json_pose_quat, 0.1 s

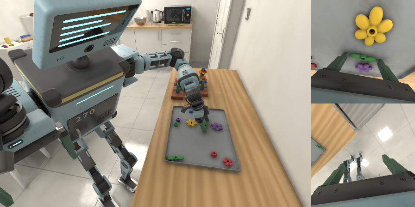R 420 -269 1145, 0 0 -100, 0 -100 0, 110. L 492 417 801, 40 13 -91, -30 95 0, 89. Base. Camera 712 -247 1429, -54 61 -58, 77 64 -5
{"right": {"position": [0.420, -0.269, 1.145], "rotation": [0.000, -1.000, 0.000, 0.000], "gripper": 0.110}, "left": {"position": [0.492, 0.417, 0.801], "rotation": [0.214, -0.151, 0.965, 0.032], "gripper": 0.089}, "base": [0.000, 0.000, 0.000]}

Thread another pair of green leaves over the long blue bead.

{"left": {"gripper": 0.072}}
